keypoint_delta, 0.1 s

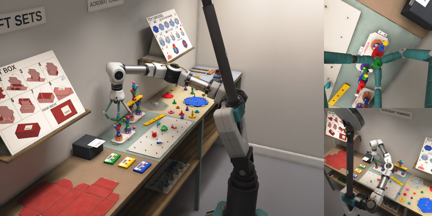R -240 894 1821, -2 100 3, -87 -3 49, 16, tips 0 -14 167, 12 7 167, -13 7 167. Camera 1002, 0 40 91, 100 0 0

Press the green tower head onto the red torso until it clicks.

R500502500486499507512500492t500503498i495497497m505497497
